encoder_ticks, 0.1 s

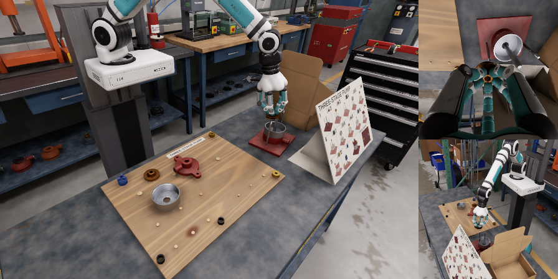R joints -30 42 86 -1 39 -11, 637 334 194, 20 11 -97, 73 65 22, 15, tips 0 -18 147, 16 -6 146, 9 12 147, -9 11 147, -16 -5 146. Torso joints 786. Base. Camera 1030 -377 609, -59 56 -59, 68 73 1
1705,2525,3028,2041,2488,1923,15,0,-18,147,16,-6,146,9,12,147,-9,11,147,-16,-5,146,786,0,0,2048

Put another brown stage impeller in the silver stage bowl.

1665,2596,2871,2046,2664,1943,1,0,-5,139,-2,-1,136,-1,-4,136,3,-4,135,1,0,136,786,0,0,2048
